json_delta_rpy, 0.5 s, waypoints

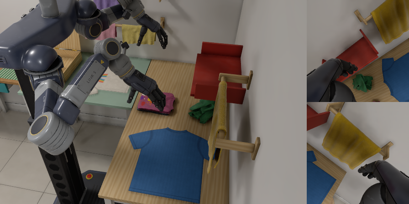R 432 -192 1334, 0 0 -100, 100 0 0, 96, tips 15 -12 123, 21 106 124, 4 106 125, -13 107 122, -28 104 102. L 385 193 1349, -1 0 -100, -100 0 1, 96, tips 15 12 123, 21 -106 124, 4 -106 125, -13 -107 122, -28 -104 102. Base. Camera 591 -945 1982, -13 75 -64, 99 17 0

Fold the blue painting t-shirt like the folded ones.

{"right": {"position": {"x": -1.7, "y": -2.5, "z": 0.3}, "rotation": {"roll": 0.1, "pitch": -0.2, "yaw": 0.0}}, "left": {"position": {"x": -1.8, "y": -2.6, "z": 1.0}, "rotation": {"roll": 0.1, "pitch": -0.2, "yaw": 0.0}}, "base": {"forward": -0.8, "left": -0.8, "turn_left": 0.0}}
